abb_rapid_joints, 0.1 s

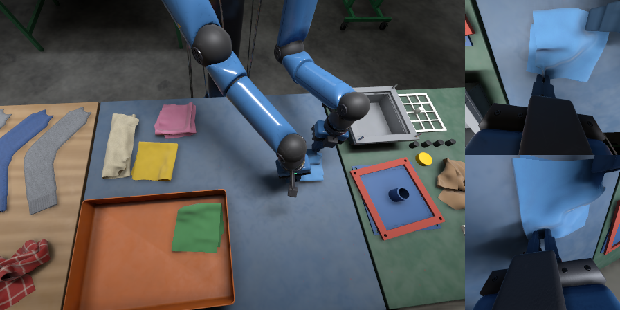R joints -42 47 33 14 -63 -147, 530 261 22, 6 34 -94, -9 94 34, 13. L joints 22 1 110 2 -108 -28, 422 347 46, 5 -1 -100, -12 -99 0, 3. Torso joints 687. Base. Camera 738 10 704, -39 5 -92, 0 100 6
T_ROB_R: MoveAbsJ [-42.5,46.5,32.5,13.9,-63.5,-146.7], vmax, fine, tool0;
T_ROB_R: g_MoveTo 12.7;
T_ROB_L: MoveAbsJ [22.0,1.5,109.6,1.7,-108.4,-28.5], vmax, fine, tool0;
T_ROB_L: g_MoveTo 2.7;
Set_torso [687.0];
Set_base [0.0,0.0,0.0];

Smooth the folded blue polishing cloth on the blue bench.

T_ROB_R: MoveAbsJ [-42.5,46.6,32.1,14.0,-63.2,-146.8], vmax, fine, tool0;
T_ROB_R: g_MoveTo 12.8;
T_ROB_L: MoveAbsJ [22.0,1.7,107.9,1.3,-107.5,-29.7], vmax, fine, tool0;
T_ROB_L: g_MoveTo 5.2;
